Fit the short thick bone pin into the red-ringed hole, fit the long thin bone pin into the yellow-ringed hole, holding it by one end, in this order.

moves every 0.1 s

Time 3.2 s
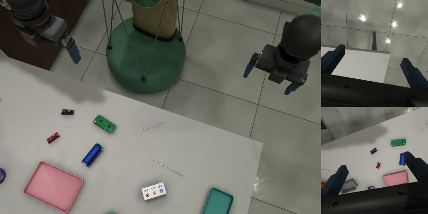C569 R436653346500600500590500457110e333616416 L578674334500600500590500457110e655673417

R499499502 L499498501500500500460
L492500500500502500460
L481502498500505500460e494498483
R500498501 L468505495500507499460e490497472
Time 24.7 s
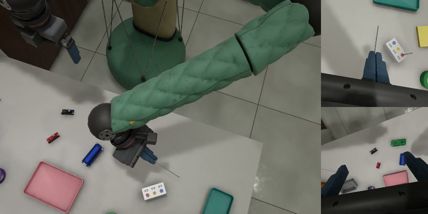C569 R436653345500600500590500457110e333616416 L499698283547585475453500412000e579607348

R499499502 L497474491509500517500
L498477490508500517500
L498480489508500517500
L498483488509500516500
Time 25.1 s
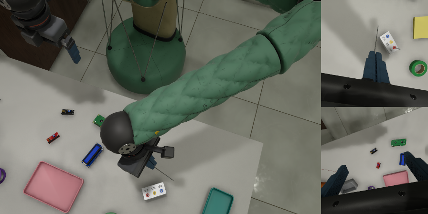C569 R436653346500600500590500457110e333616416 L498689278525596487453500412000e589611352

L499485487509500516500
L500488487509500517500e510522496
L501491488508500517500
L502494488508501517500
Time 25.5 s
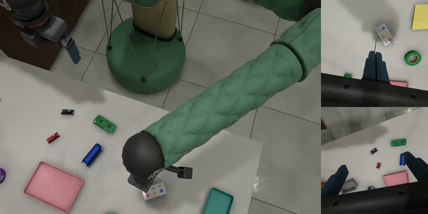C569 R436653345500600500590500457110e333616416 L498685273501600499453500412000e596618353

L503495488509501516500e502512496
L504498488509500516500e500507497
L505500489508500517500e499506497
L507503489509500517500e499509496
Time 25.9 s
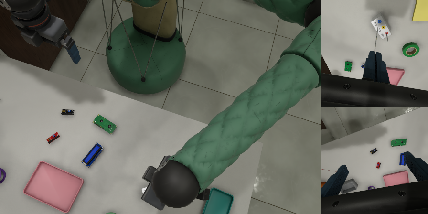C569 R436653346500600500590500457110e333616416 L500686267477597513452500412000e599621353

L508505490509500516500e500516494
L507506492507500514500
L508507495506500511500
L506504498504500508500
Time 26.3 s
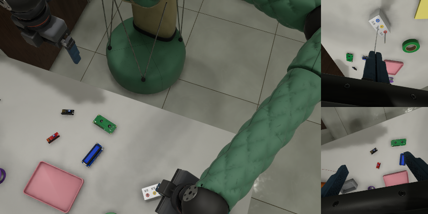C569 R436653345500600500590500457110e333616416 L504689263460589523452501412000e602628353

L503502499502500505500
L501500501501500503500
hold
hold
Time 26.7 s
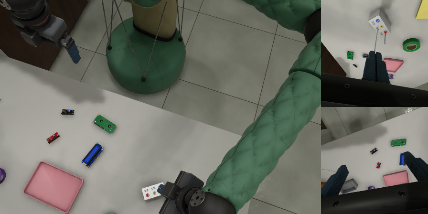C569 R436653346500600500590500457110e332616416 L504690263457587524452500412000e603630353

L500498501
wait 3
L498499500
L496500499
L495501498
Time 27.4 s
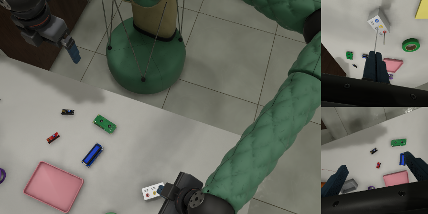C569 R436653346500600500590500457110e333616416 L504690263457587524452500412000e602630352

L495500498
L495500499
L495500500
L496502501e488498492
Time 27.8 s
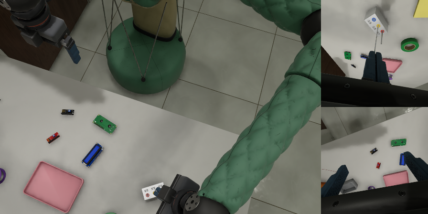C569 R436653346500600500590500457110e333616416 L502691261457587524452500412000e600630351

L498503502e488495493
L499503502e489495494
L500504501e490499494
L500504501e491502493
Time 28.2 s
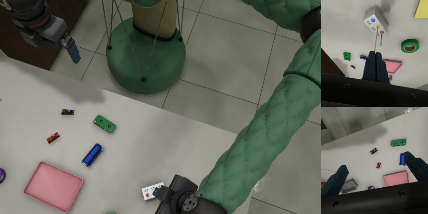C569 R436653346500600500590500457110e333616416 L501693261457587524452500412000e599627351

L500504501e492504493
L500504502e492504493
L500504502
L500503502
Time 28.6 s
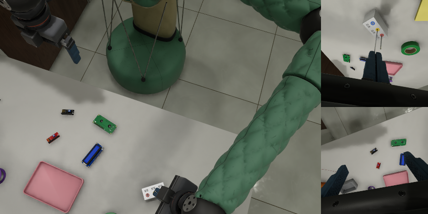C569 R436653346500600500590500457110e333616416 L501696261457587524452500412000e599628351

L500503501
L500504501
L499504501
L499504502
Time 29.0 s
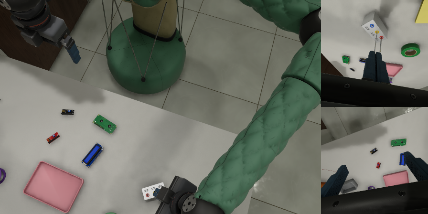C569 R436653346500600500590500457110e333616416 L501698261457587524452500412000e599629350

L500504502
L500503502
L500498502
hold
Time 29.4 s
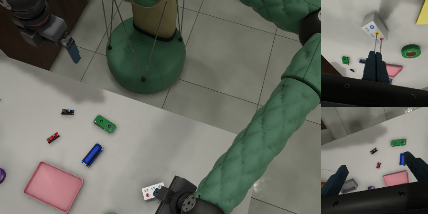C569 R436653346500600500590500457110e333616416 L501700262456587524452500412000e599629350

hold
hold
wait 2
L500498501500500500540
hold
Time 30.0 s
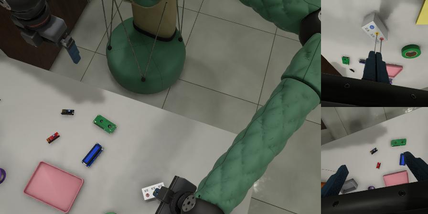C569 R436653346500600500590500457110e333616416 L501700261456587524452500412007e599629350

hold
hold
hold
L501495501
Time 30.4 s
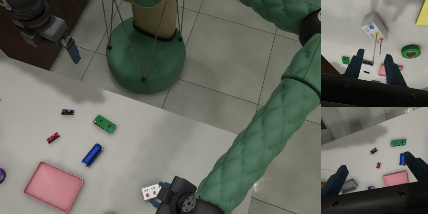C569 R436653346500600500590500457110e333616416 L501700261456587524452500412040e599629350

L504490499
L509479496
L515468493
L519461491
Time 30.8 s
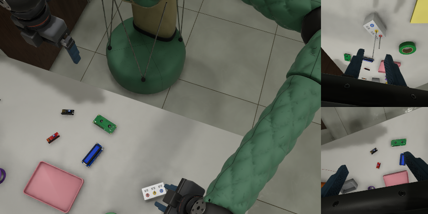C569 R436653346500600500590500457110e333616416 L506690259456587524452500412040e600628351

L520459490
L516466493
L511476496
L505487498
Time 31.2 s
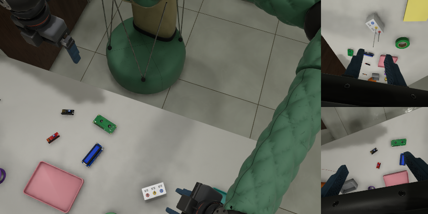C569 R436653346500600500590500457110e332616416 L512679255456587524452500412040e600624353

hold
hold
hold
L500498502
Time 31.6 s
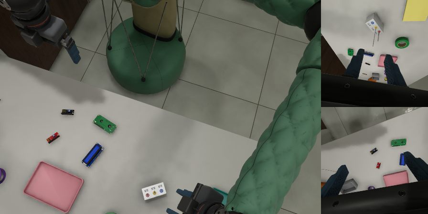C569 R436653346500600500590500457110e333616416 L512678255456587524452500412040e600624353

hold
hold
hold
hold
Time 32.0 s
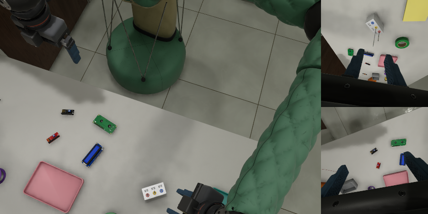C569 R436653346500600500590500457110e333616416 L513678255456587524452500412040e600624353

done
